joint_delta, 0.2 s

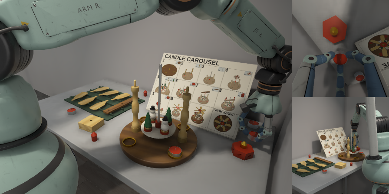R joints 42 61 56 6 57 -74, 472 -451 47, 0 0 -100, 87 49 0, 32, tips 0 -24 146, 21 12 146, -21 12 146. Torso joints 279. Base. Camera -151 -427 399, 77 50 -40, 55 -83 1

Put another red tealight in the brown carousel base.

R477411650502439516485t500507497i490495496m509495496 B500500500
